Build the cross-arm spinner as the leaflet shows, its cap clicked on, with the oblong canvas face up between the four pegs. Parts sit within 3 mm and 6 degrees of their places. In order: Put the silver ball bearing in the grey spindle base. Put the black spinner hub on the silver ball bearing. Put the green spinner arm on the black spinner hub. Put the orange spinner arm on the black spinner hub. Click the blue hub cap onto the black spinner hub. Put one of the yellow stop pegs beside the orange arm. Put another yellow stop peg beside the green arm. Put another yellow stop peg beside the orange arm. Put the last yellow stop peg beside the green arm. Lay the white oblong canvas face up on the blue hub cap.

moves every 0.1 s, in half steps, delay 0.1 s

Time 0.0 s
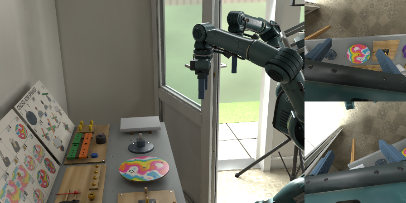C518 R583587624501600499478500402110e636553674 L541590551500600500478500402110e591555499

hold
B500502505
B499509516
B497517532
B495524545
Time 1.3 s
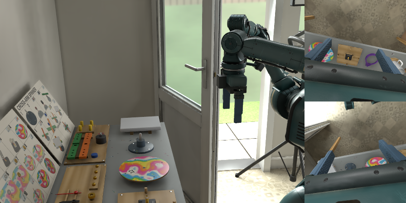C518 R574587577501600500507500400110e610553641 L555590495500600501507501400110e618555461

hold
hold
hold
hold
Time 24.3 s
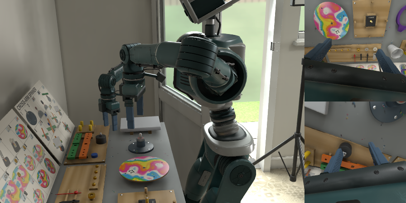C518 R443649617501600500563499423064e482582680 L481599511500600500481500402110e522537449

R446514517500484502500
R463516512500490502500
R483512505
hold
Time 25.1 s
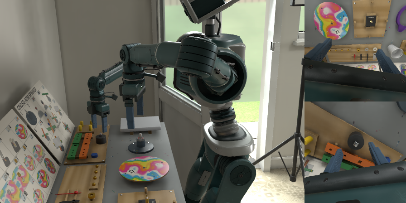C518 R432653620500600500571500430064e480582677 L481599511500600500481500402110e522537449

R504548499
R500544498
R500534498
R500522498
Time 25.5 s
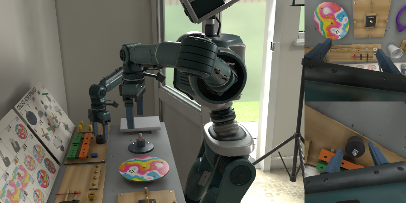C518 R433663620500600500571500430064e480587675 L481599511500600500481500402110e522537449

R500512500
hold
hold
R500498500500500500460
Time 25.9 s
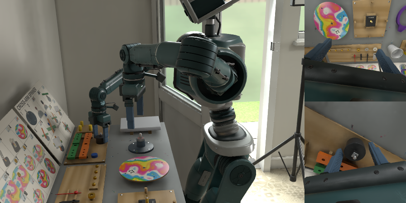C518 R433665620500600500571500430064e480588675 L481599511500600500481500402110e522537449

R500498500500500500460
R500500500500500500460
R500500500500500500460
R500500500500500500490
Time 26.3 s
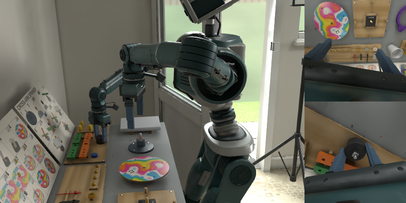C518 R433665620500600500571500430047e480588675 L481599511500600500481500402110e522537449

R500500500500500500490
R500500500500500500490
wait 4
R502478500
R509456497
R528450491e503470517
R552456480500498500500e507478517
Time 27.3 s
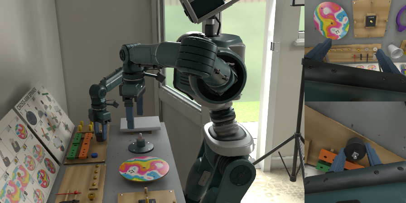C518 R434660620500600500571500430047e480586676 L481599511500600500481500402110e522537449

R571458474e511486518
R583460467500498498500e510488516
R589462466500496498500
R591464467
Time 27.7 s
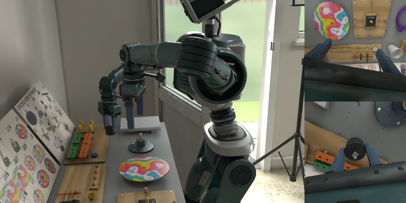C518 R448651614499600500572501431047e482582680 L481599511500600500481500402110e522537449

R589466466
R585472466500498498500
R576486470
R565498474500498498500
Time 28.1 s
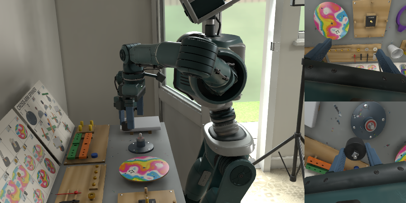C518 R467643607499600500573501432047e482581680 L481599511500600500481500402110e522537449

R543512483
R526520490500498500500
R511514496
R504504499
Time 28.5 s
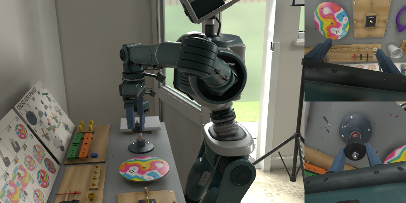C518 R477645603500600500574500433047e481584678 L481599511500600500481500402110e522537449

hold
R500500500
R500502500
R507504507
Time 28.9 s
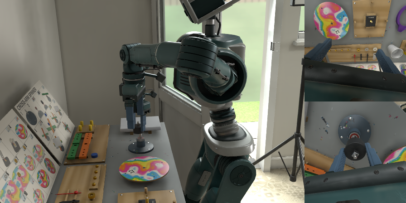C518 R477646603500600500574500433047e481585678 L481599511500600500481500402110e522537449

R514508514500502500500
R512510512e509498510
R503514505e502498502
R498516500
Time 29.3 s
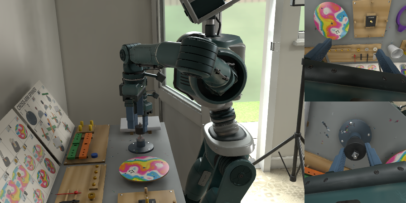C518 R480648605500600500574500432047e483585680 L481599511500600500481500402110e522537449

R500516500
R502516500
R502516500
R500516500
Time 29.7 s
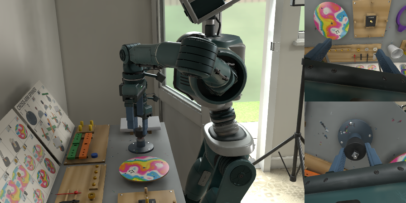C518 R479651605499600500574501432047e483586680 L481599511500600500481500402110e522537449

R500514500
R502508500
hold
hold
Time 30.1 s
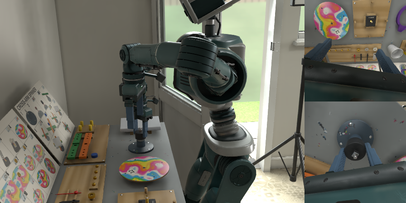C518 R479654605499600500574501433047e483587679 L481599511500600500481500402110e522537449

R500500500500500500513
hold
hold
R500500500
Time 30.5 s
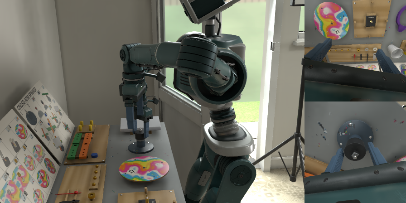C518 R480654605499600500574501433060e483587680 L481599511500600500481500402110e522537449

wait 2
R500478500
R500454500
R496440499
R484440497500496498477
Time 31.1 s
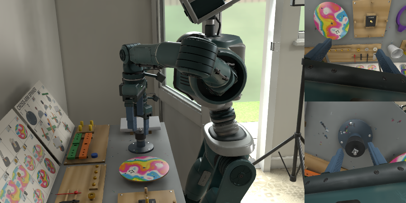C518 R479649605499600500574501433060e483585680 L481599511500600500481500402110e522537449

R456458495500486498500
R428482492500478500500
R413500489500472500500
R404510490500468500500e477492470
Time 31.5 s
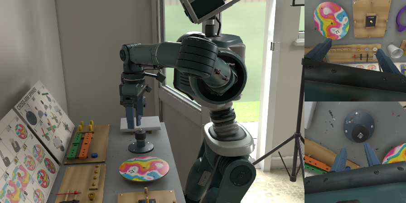C518 R470640604500600500580500440039e480581679 L481599511500600500481500402110e522537449

R400516489502468502500e475494467
R400520489500470502500e476502463
R400524489500470500500e474504459
R400524489500468502500
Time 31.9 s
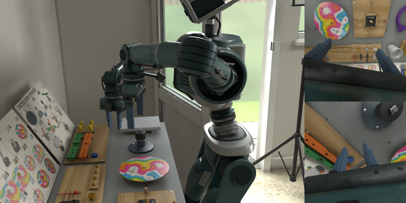C518 R449643602500600500592500460037e475580672 L481599511500600500481500402110e522537449

R401522487500468502500
R403522488500470502500
R405524488502470502500
R406524490502470502500
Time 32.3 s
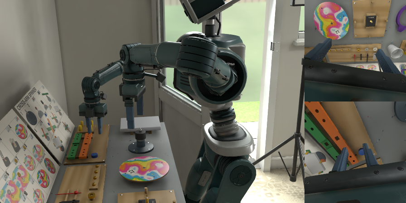C518 R428648599501600500598499482037e470581660 L481599511500600500481500402110e522537449

R418520490500474502500
R434520493500480502500
R452520494500486502500
R470520497502490502500
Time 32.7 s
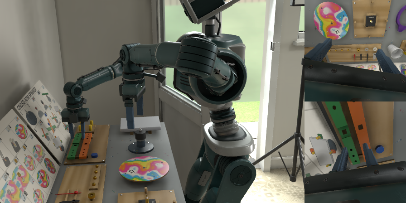C518 R411653597501600500600499502037e466583646 L481599511500600500481500402110e522537449

R484514499
hold
R500500500
hold
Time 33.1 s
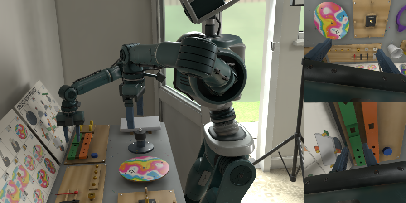C518 R406656596500600500600500506037e465585641 L481599511500600500481500402110e522537449

R500502500
R500516500
R504532499
R504538501e503512494
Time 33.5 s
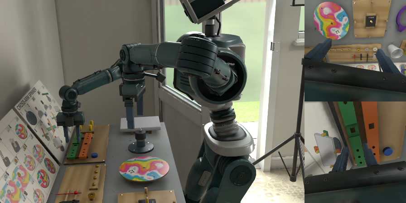C518 R407657596500600500600500506037e465585640 L481599511500600500481500402110e522537449

R500536500e504510490
R500526500
R500518498
R500510500
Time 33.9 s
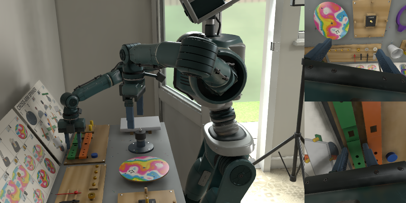C518 R407664596500600500600500506037e466588638 L481599511500600500481500402110e522537449

hold
hold
R500500500498498500463
hold
